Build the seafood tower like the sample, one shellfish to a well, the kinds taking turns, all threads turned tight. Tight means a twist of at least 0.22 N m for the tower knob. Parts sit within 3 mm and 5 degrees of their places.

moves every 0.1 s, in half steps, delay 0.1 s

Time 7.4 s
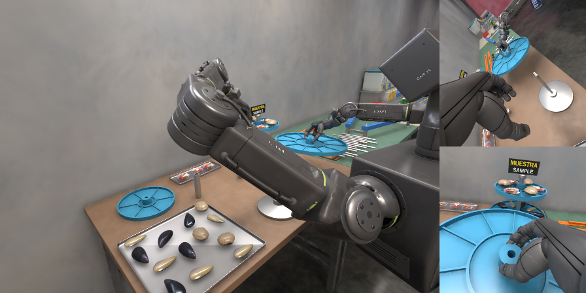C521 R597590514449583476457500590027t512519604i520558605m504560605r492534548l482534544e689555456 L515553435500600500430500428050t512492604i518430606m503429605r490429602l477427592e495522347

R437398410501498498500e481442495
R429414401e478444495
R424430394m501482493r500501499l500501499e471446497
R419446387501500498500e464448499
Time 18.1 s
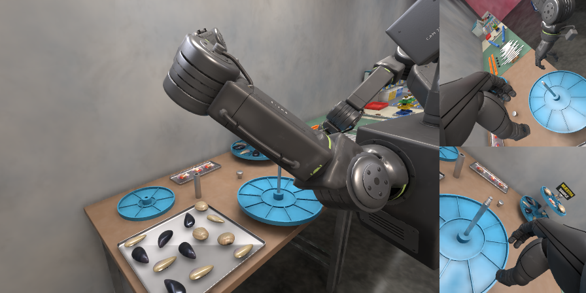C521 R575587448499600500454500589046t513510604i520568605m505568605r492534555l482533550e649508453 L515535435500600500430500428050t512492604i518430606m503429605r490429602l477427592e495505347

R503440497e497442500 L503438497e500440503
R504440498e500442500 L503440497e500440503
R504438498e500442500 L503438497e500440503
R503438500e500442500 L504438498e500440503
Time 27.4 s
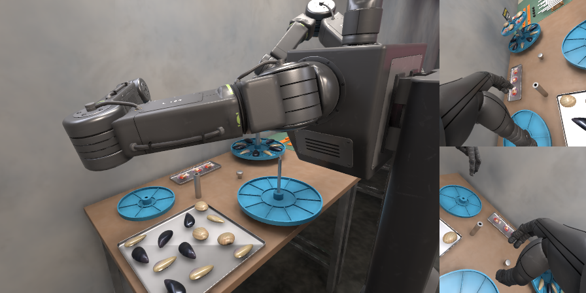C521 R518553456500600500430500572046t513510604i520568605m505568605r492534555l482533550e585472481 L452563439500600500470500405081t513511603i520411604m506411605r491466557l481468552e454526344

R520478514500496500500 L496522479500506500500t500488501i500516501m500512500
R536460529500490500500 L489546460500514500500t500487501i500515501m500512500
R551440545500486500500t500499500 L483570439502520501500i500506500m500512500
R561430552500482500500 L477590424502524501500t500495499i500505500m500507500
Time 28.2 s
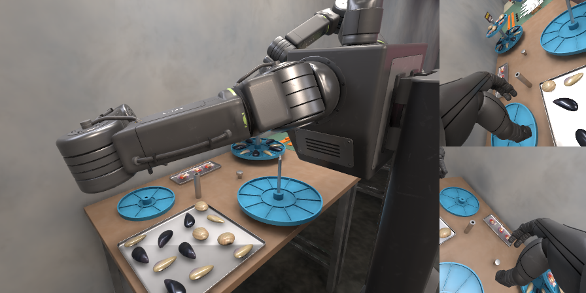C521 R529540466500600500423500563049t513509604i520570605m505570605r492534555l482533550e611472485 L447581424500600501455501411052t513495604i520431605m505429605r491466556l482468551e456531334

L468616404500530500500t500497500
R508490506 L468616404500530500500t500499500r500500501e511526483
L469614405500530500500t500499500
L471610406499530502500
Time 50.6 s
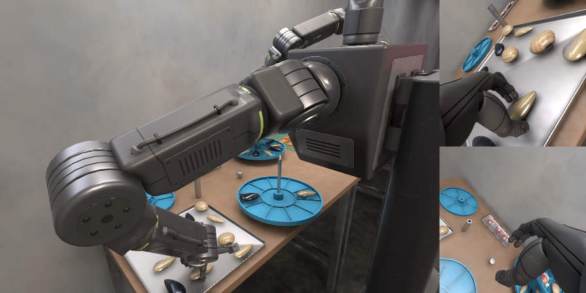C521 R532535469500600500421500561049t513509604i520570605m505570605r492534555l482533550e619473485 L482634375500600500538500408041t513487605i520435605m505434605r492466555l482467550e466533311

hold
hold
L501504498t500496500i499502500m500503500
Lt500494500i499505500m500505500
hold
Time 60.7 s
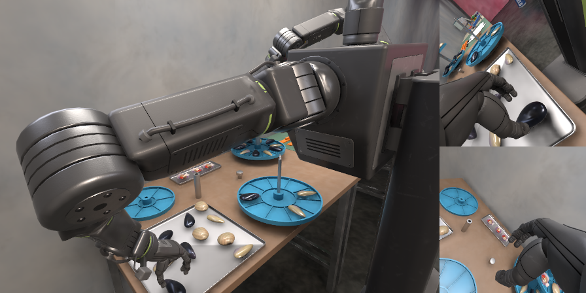C521 R532535469500600500421500561049t513509604i520570605m505570605r492534555l482533550e619473485 L468623361500600501427500432046t512490605i520432605m506432606r492466556l482468550e468522304

L504548498
L504542498
L504532498t500496500i500503500m500503500
L503520500t500494500i500505500m500505500
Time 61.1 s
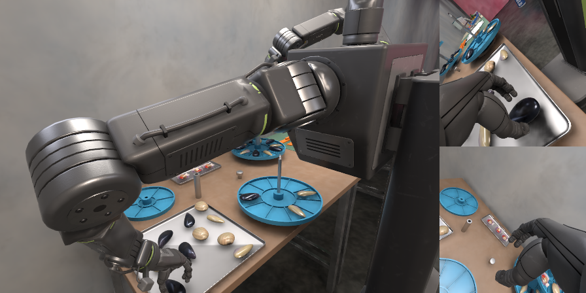C521 R532535469500600500421500561049t513509604i520570605m505570605r492534555l482533550e619473485 L468630361500600501427500432046t512490605i520432605m506432606r492466556l482468550e466526308

L503510500m500506500
L503506500t500495500i500505500m500506500
Lt500496500i500505500m500506500
Lt501500500i500505500m500506500
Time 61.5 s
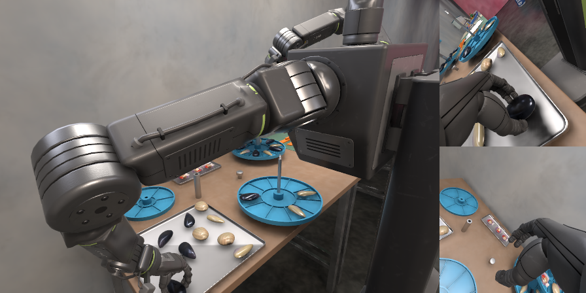C521 R532535469500600500421500561049t513509604i520570605m505570605r492534555l482533550e619473485 L469633361500600501427500432035t512485605i520437605m506438606r492466556l482468550e465527310

L502498501t501497499i500501500m500501499
Lt501491498i500501499m499502498r500500499l500500499
Lt501486497i500503499m499503498r500500497l501500498
L503494500i499505499m500505499
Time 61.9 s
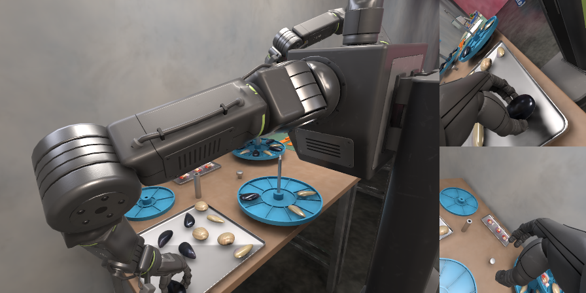C521 R532535469500600500421500561049t513509604i520570605m505570605r492534555l482533550e619473485 L469633361500600501427500432032t513484604i520438605m506440605r492466555l482468550e465527310

L504488501t500489498i499506499m500506499l501499498
L511478506500502500500r500500498l501500498
L521468515500504500500r500500498l500500498
L543460533498512499500m500506498r500500498l500500498
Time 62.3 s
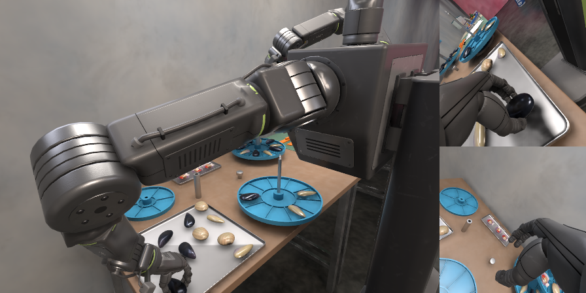C521 R532535469500600500421500561049t513509604i520570605m505570605r492534555l482533550e619473485 L469632361500600501426500432030t513482604i520439605m505440605r492466552l483467547e466527309

L566456552500522500500
L586456568500532500500t500489498r500500498l500500498e483498527
L600458579500538500500
L608462583500540500500
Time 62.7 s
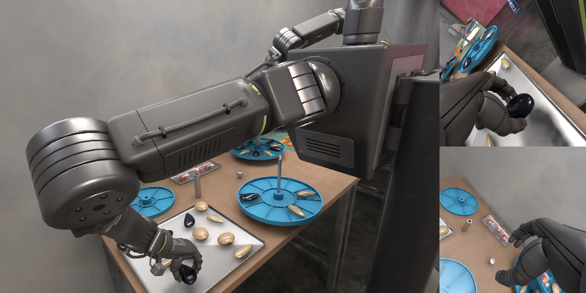C521 R532535469500600500421500561049t513509604i520570605m505570605r492534555l482533550e619473485 L477626367500600500421500439030t513482604i519439605m505440605r492466550l482467545e465525309

L612464587500540500500r500499498l500499499
L614468588500540500500
L614470588500542500500e460522615
L615472586500542500500e464522633
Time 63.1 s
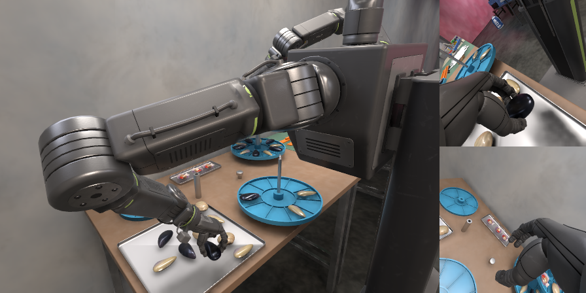C521 R532535469500600500421500561049t513509604i520570605m505570605r492534555l482533550e619473485 L493620381500600500409500458030t512482604i519439605m505440605r492466548l482466543e460527320

L614472588500542500500e471522647
L614474588501540498500e483524657
L614476588501540498500
L617480588501540498500
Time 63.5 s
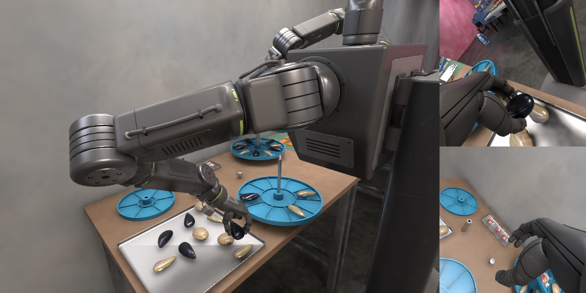C521 R532535469500600500421500561049t513509604i520570605m505570605r492534555l482533550e619473485 L511616395499600500402499479030t512482604i519439605m505440605r492465548l482466543e455531342

L617484588500542500500
L617490588500540500500
L614496585501540498500e559532659
L602508578501536498500e565532638
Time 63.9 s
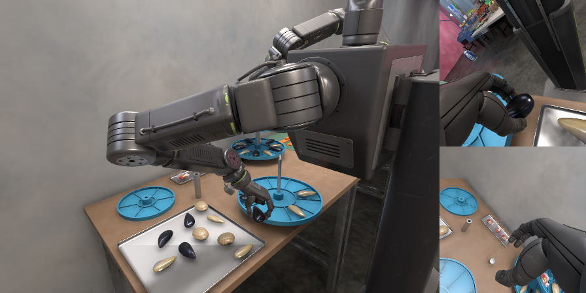C521 R532535469500600500421500561049t513509604i520570605m505570605r492534555l482533550e619473485 L528614409499600499400499501030t512482604i519439605m505440605r492465548l482466543e458536368

L589520565501532498500
L563530546503524500500
L541534529503518500500
L520526514
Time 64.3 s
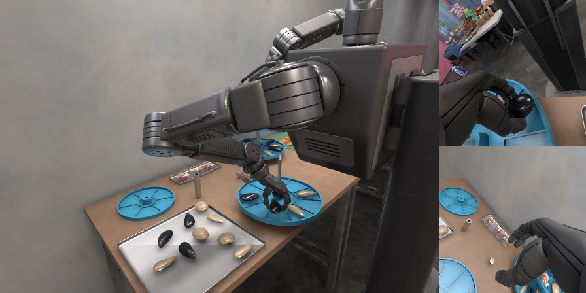C521 R533535470500600500421500561049t513509604i520570605m505570605r492534555l482533550e619473485 L542616420500600499402500519030t512482604i519439605m505440605r492465548l482466543e467541388

hold
hold
hold
hold
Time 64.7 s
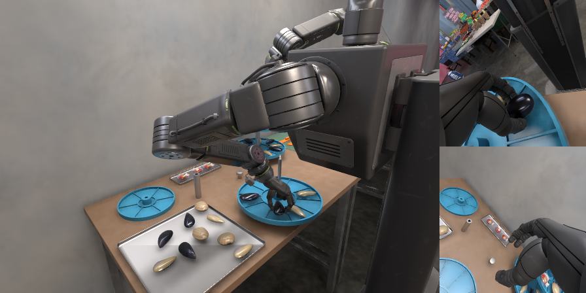C521 R533535469500600500421500561049t513509604i520570605m505570605r492534555l482533550e619473485 L545620422500600500403500524030t512482604i519439605m505440605r492465548l482466543e470544390

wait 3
L498500496
hold
Lt499489498r500499499l500499499
hold
hold
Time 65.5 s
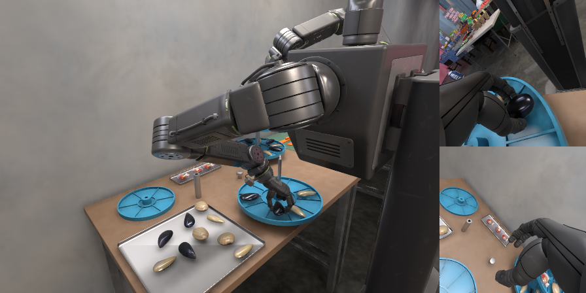C521 R533535469500600500421500561049t513509604i520570605m505570605r492534555l482533550e619473485 L545620422500600500403500524030t512482604i519439605m505440605r492465548l482466543e470544390

L500506497500504500500
L500512497500506500500t501492499i500504500m500504499
L500516497500506500500t500497500i500501500m500501500
L498514499t500501500i500499500m500499500
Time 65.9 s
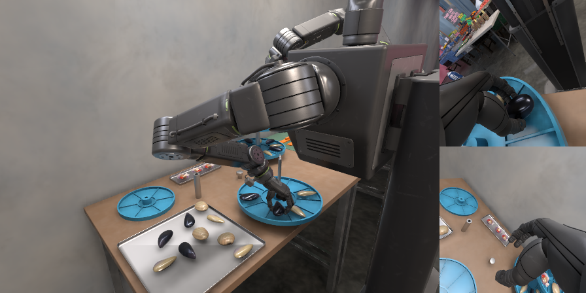C521 R533535469500600500421500561049t513509604i520570605m505570605r492534555l482533550e619473485 L545621422500600500403500525030t511482604i520439605m505440605r492464547l482465542e471544390

Lt500501500i500498500m500499500
L501506498t500501500i500498500m500498500
Lt500502500i500497500m500498500
L501498498t500504500i500496500m500496500
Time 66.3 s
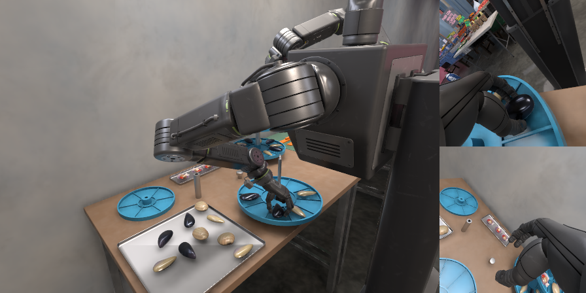C521 R533535469500600500421500561049t513509604i520570605m505570605r492534555l482533550e619473485 L544622422500600500404500527033t511484604i520438605m505439605r492464547l482465542e471546390

L500494497t500503500i500498500m500497500
L500488497t501502500m500497500r500500501l500500501
L498472496r500501503l500501504
L497454495500502500500r500503504l500501503
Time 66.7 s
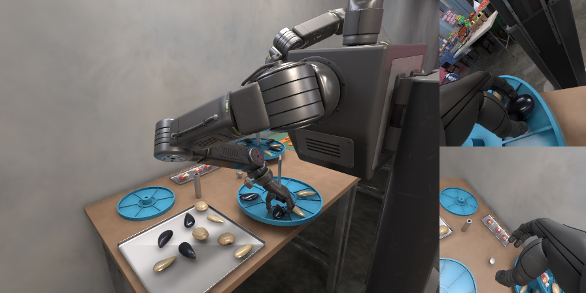C521 R533535469500600500421500561049t513509604i520570605m505570605r492534555l482533550e619473485 L544622422500600500404500527040t511487604i520434605m505435605r492464547l482465543e471545390

L480432489500508500500t501501500i500499500r500501505l501501505e475454493
L464420481500512500500e464442481
L433430468500516500500r500500502l501501503e455444458
L409452457500518500500r500500502l500501502e448452434
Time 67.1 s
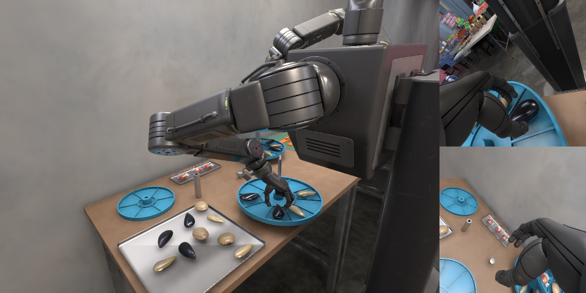C521 R533535470500600500421500561049t513509604i520570605m505570605r492534555l482533550e619473485 L542614421500600500404500529041t512488604i520434605m505434605r492466552l482467548e468540389

L387482446500520500500l500500501
L375506442500520500500r500500502l500500501
L367520438497520500500
L364526438497522500500e470488413
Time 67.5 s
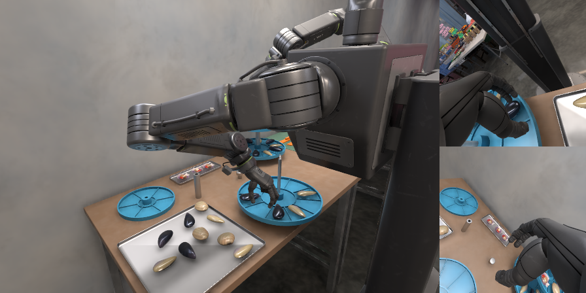C521 R533535469500600500421500561049t513509604i520570605m505570605r492534555l482533550e619473485 L527608414500600501408500538042t512488604i520434605m505434605r492466555l482467550e460533378

L364528438499522502500e476486419
L364530438499522502500e481486425
L366530437499522502500e486490429
L366530437499522502500e489490437
